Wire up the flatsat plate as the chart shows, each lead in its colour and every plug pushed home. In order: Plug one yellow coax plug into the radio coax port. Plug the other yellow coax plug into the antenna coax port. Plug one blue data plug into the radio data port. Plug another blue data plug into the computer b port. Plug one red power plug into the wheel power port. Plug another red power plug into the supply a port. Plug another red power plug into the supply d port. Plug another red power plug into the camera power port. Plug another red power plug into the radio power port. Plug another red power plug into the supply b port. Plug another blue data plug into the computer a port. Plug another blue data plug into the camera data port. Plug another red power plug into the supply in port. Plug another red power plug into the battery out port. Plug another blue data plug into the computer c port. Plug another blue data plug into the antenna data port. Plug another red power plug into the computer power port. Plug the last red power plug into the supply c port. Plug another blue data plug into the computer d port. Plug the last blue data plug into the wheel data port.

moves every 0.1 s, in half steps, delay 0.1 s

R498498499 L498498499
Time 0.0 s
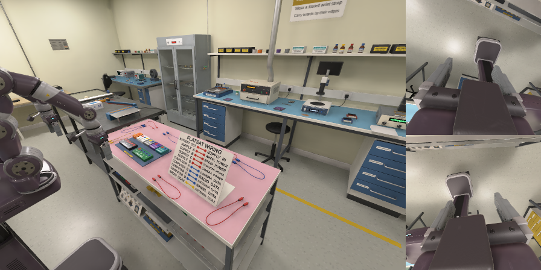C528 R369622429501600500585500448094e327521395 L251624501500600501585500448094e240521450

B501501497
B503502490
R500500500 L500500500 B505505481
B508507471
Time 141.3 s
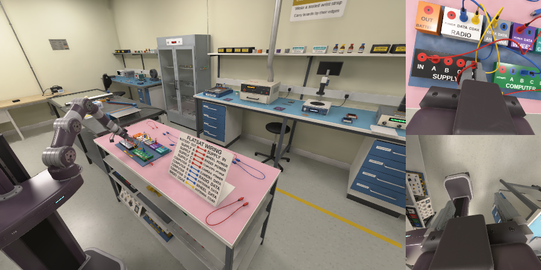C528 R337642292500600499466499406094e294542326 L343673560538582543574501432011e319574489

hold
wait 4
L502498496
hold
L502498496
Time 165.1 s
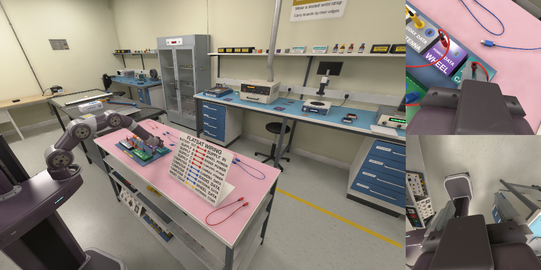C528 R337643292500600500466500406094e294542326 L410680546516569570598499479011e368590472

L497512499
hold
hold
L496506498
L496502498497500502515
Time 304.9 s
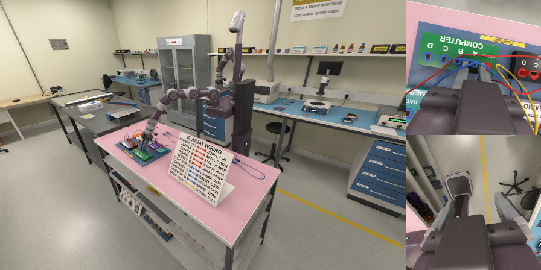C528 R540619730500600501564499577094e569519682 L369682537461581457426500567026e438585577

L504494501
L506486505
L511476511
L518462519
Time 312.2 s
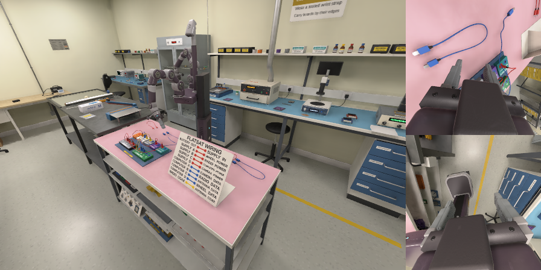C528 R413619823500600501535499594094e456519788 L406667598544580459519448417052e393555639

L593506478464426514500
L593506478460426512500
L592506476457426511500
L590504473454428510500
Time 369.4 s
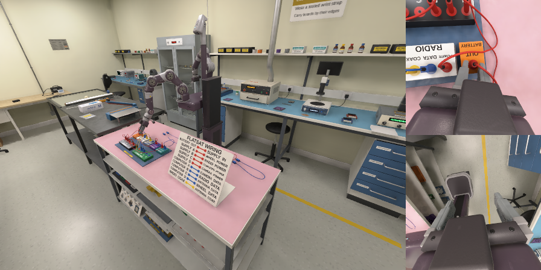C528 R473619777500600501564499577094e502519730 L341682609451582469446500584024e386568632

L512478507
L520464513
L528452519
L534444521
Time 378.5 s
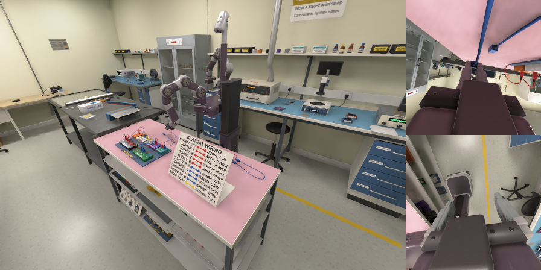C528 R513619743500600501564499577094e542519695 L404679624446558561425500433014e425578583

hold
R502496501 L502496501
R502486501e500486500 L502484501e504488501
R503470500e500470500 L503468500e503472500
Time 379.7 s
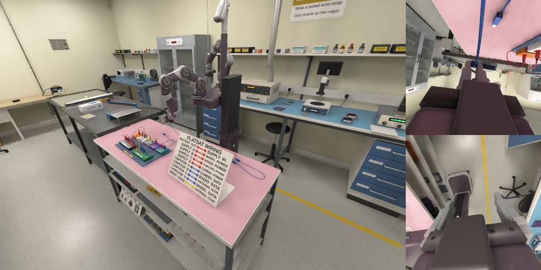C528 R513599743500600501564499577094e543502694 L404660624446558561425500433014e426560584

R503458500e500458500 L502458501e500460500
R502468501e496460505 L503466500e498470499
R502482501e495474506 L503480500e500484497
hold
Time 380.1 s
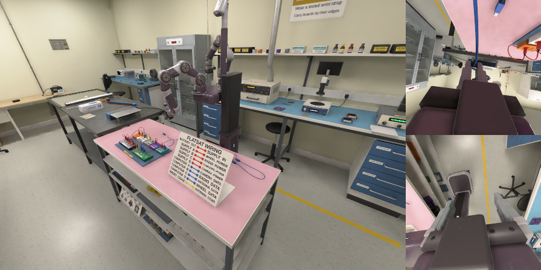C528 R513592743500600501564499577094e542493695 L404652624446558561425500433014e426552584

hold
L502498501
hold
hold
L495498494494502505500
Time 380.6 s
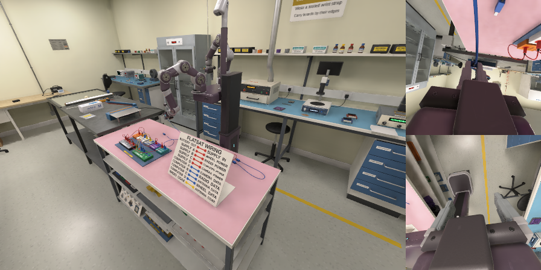C528 R513591742500600501564499577094e542492695 L404652624446558561425500433014e426551583

L485498481484504511500
L466502459465508519500
L446504436445514528500
L433506420432518533500
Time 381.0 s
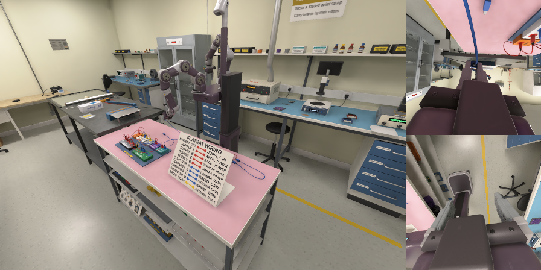C528 R513591743500600501564499577094e542492695 L400652619443561555424486437014e426549584

L424506411426522531500
L425506407424522527500
L432504402422522523500
L444506396425520515500
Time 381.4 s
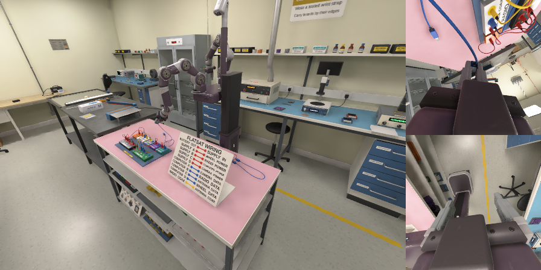C528 R513591742500600501564499577094e542492695 L384654601435569531424443468014e427546585

L457508389428516505500
L469508383433514499500
L475506382434514494500
L478506382436514491500
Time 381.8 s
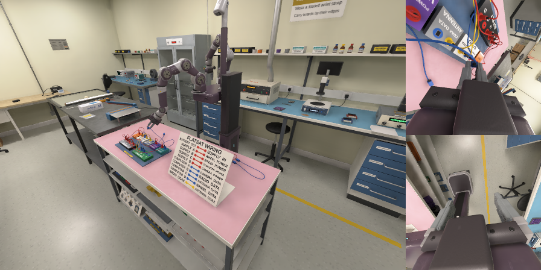C528 R513591743500600501564499577094e542492695 L374656578432574503427433512014e428546583

L478506382439512488500
L479506383444512484500
L481506384448512482500
L496506391452514478500
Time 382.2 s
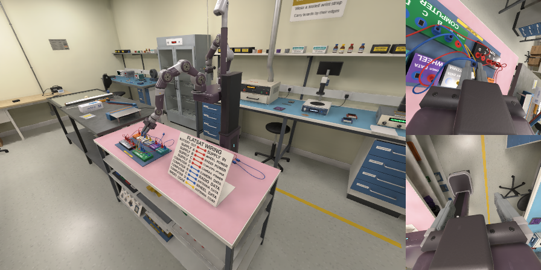C528 R513591742500600501564500577094e542492695 L369658553437575477426452546014e428551580

L519506401458514473500
L548510418470512467500
L572514437478510463500
L571526457487508467500
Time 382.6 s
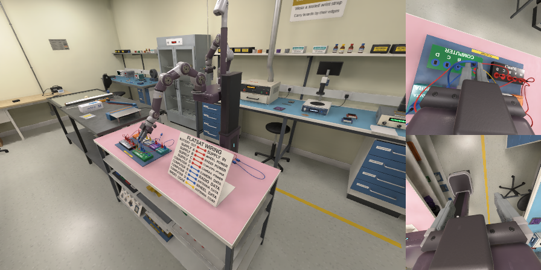C528 R513591742500600501564499577094e542492695 L371660532449577461425482564014e429556574

L554542473493504477500
L531546486497502488500
L514540495
L504528501
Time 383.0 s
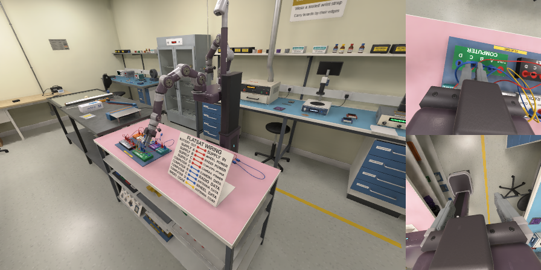C528 R513591742500600501564500577094e542492695 L382668525461582458427499568014e430560569

L502514501
hold
L503498502
hold
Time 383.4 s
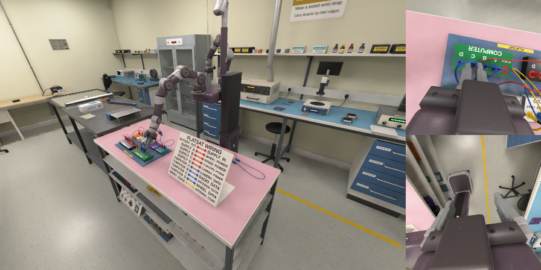C528 R513591742500600501564499577094e542492695 L383673525461582458426500568014e430564569

hold
hold
L502506501
L503516500
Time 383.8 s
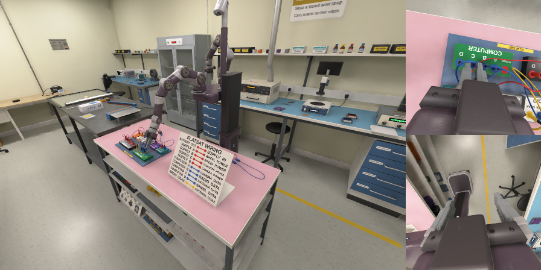C528 R513591742500600501564499577094e542492695 L383673525461582458426500568014e430564569

L503516500
L503514502
L502510501
L502508501
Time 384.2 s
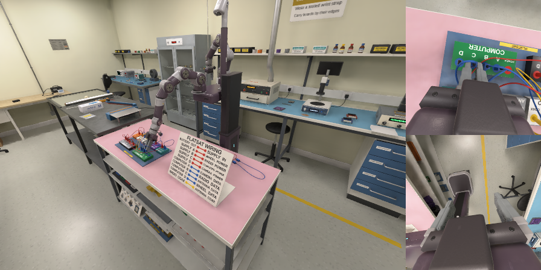C528 R513591742500600501564499577094e542492695 L383676525461582458426500568014e430567569

L502508501
L502508501
L502506501
hold
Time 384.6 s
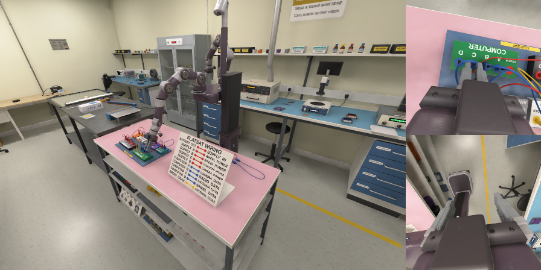C528 R513591743500600501564499577094e542492695 L383678525461582458426500568014e430569569

hold
hold
L503508502
L503514502
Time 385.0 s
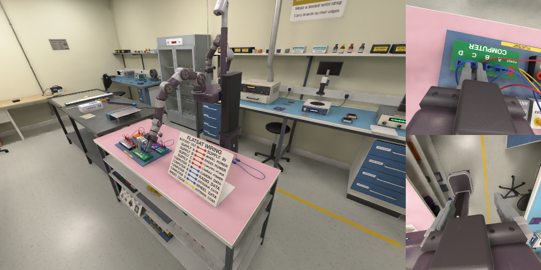C528 R513591742500600501564499577094e542492695 L383679525461582458426500568014e430570569

L502516501
L502516501
L503514502
hold
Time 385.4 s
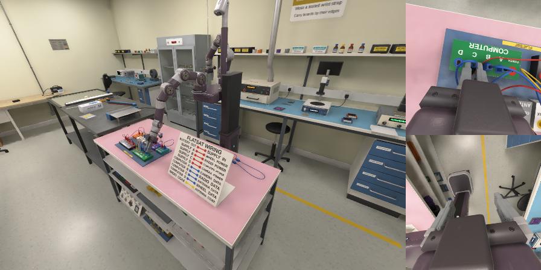C528 R514591743500600501564500577094e542492695 L383681525461581458426500568014e430573569

hold
hold
L503510502
L502514501
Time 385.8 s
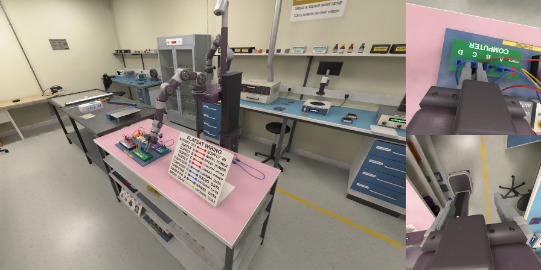C528 R513591743500600501564500577094e542492695 L383681525461581458426500568014e430573569

hold
hold
hold
L502508501
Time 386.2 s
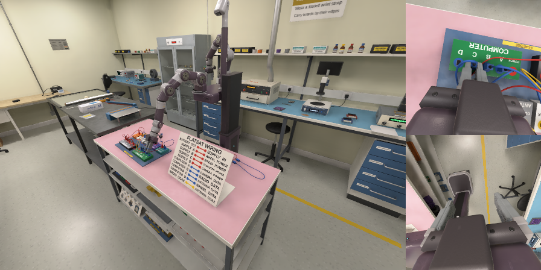C528 R514591743500600500564500577094e542492695 L383681525460581457426500568014e430573569

L502504501502500497515
L503502502502500497512
hold
L502496501
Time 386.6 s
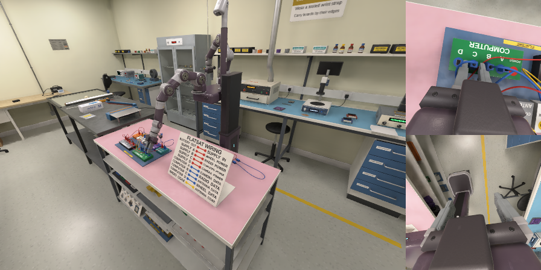C528 R513591742500600501564499577094e542492695 L383682525462582458426500568026e430573569

L503494502
L507486508
L511476511
L518460519
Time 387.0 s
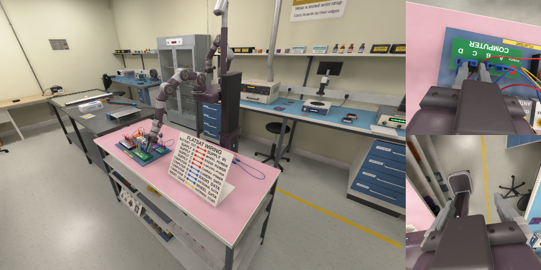C528 R513591742500600501564499577094e542492695 L383680525461582458426500568026e430571569

L525446527
L530438533
L533438533
L534442534502494501500
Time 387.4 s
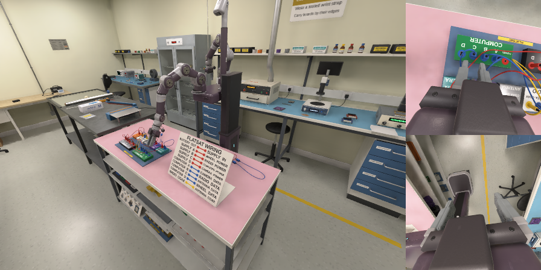C528 R513591742500600501564499577094e542492695 L389669531461582458426500568026e431559571

L535452537506486502526
R502500501 L538470539511472506500
L541488542514460508500
L541498545515452509500
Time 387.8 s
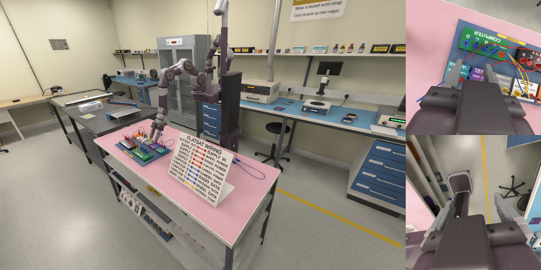C528 R513591742500600501564499577094e542492695 L396661539464583457418494556052e433547575

L543502546515448509500
L545504547513448510500
L546504545510448510500
L546504545507450508500
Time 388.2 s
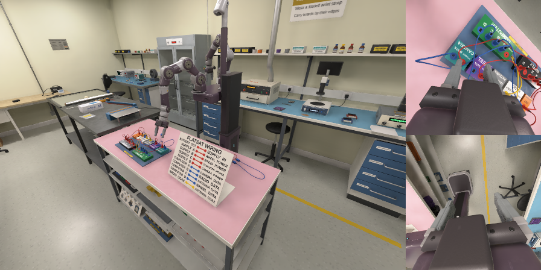C528 R513591742500600501564499577094e542492695 L405662549474586455404482521052e432545581

L546504545504452508500
L541504545501454508500
L535504547500456510500
L522504550496462512500
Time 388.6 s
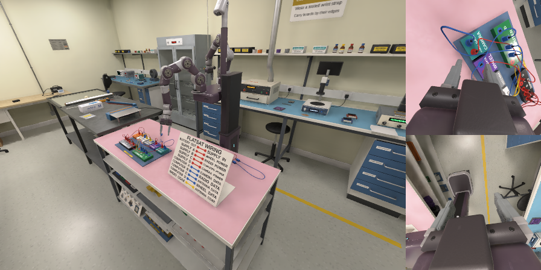C528 R513591742500600501564499577094e542492695 L414663559485586450404475486052e429545589

L512504553493466515500
L507506553491470518500
L501506554490472520500
L498506554488474521500
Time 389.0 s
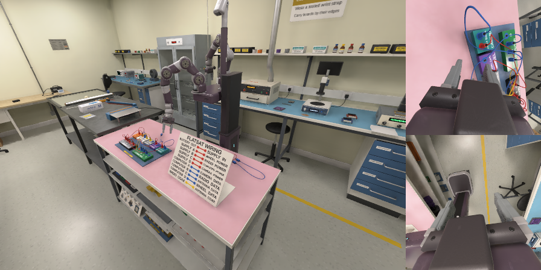C528 R513591743500600501564499577094e542492695 L416664570488581443414463464052e426548602

L498504554489476524500
L497504556489478527500
L498504554490478530500
L497504553490478533500
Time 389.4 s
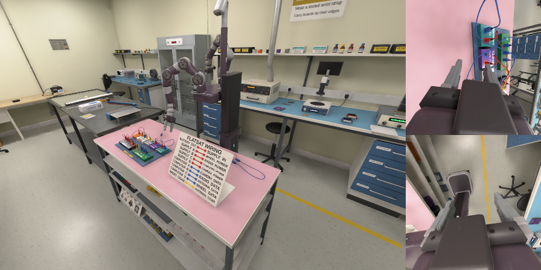C528 R513591743500600501564499577094e542492695 L415666582485574434431445454052e426553619

L496504555490480535500
L496504555491482538500
L496504555494480541500
L496504555496480545500
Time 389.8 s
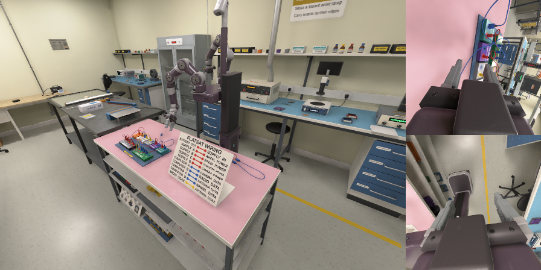C528 R513591743500600501564499577094e542492695 L414667594477564427456426449052e429560635

L494504556499480547500
L494506556500478548500
L493506555504476551500
L489504550508472555500
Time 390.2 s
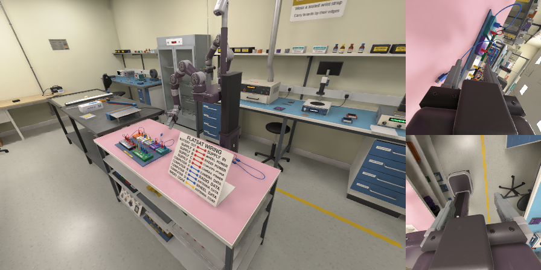C528 R513591743500600501564499577094e542492695 L413668607469554422493417445052e436568648

L483504545513466558500
L471506538518456562500
L461508531521448564500
L454508527521444567500
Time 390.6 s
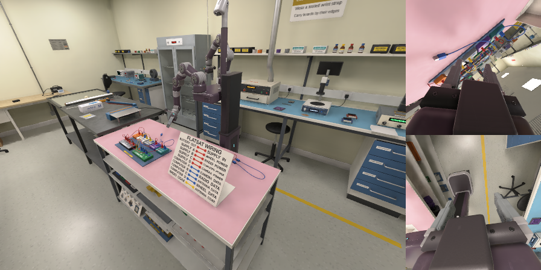C528 R513592743500600501564500577094e542492695 L408669617470548418545431443052e440574654

L452508526521442567500
L454508527523442566500
L456510524524444561500
L463516519521450552500
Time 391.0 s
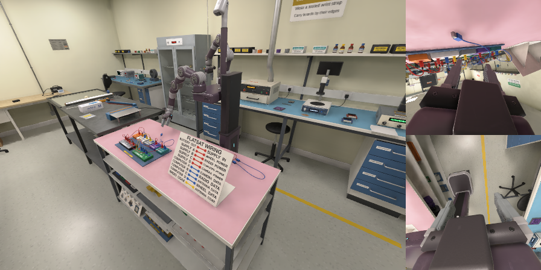C528 R513591743500600501564500577094e542492695 L398671623483550415590473466052e436581652

L470524510517460541500
L483528499509478525500
L493526492504492511500
L501518493
